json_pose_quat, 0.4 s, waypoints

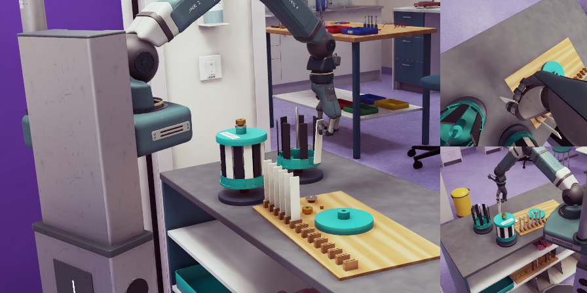R 635 -93 187, 15 58 -80, -21 -77 -60, 0, tips 17 48 121, 21 56 98, 4 59 103. Base. Camera -900 -1119 628, 71 65 -25, 66 -75 -6
{"arm": {"position": [0.635, -0.093, 0.187], "rotation": [0.315, -0.940, 0.122, -0.036], "gripper": 0.000, "thumb": [0.017, 0.048, 0.121], "index": [0.021, 0.056, 0.098], "middle": [0.004, 0.059, 0.103]}, "base": [0.000, 0.000, 0.000]}

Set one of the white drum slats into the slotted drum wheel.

{"arm": {"position": [0.695, -0.045, 0.191], "rotation": [0.317, -0.942, 0.100, -0.034], "thumb": [0.018, 0.053, 0.119]}}
